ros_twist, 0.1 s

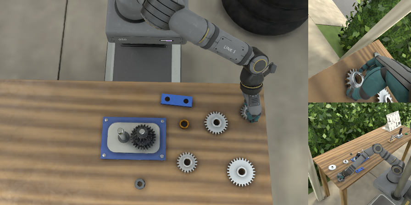R 430 391 12, 0 0 -100, 98 19 0, 30, tips 13 10 104, 13 68 105, 5 37 62. Base. Camera 708 86 1035, -28 -1 -96, -3 100 0

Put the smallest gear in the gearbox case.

twist: {linear: {x: 0.003, y: 0.000, z: 0.007}, angular: {x: 0.00, y: 0.00, z: 0.00}}
gripper: {position: 0.013}
thumb: {thumb_x: 0.001, thumb_y: 0.014, thumb_z: -0.002}
index: {index_x: 0.001, index_y: -0.009, index_z: -0.002}
middle: {middle_x: 0.000, middle_y: 0.000, middle_z: -0.011}
cmd_vel: {linear: {x: 0.000, y: 0.000}, angular: {z: 0.00}}
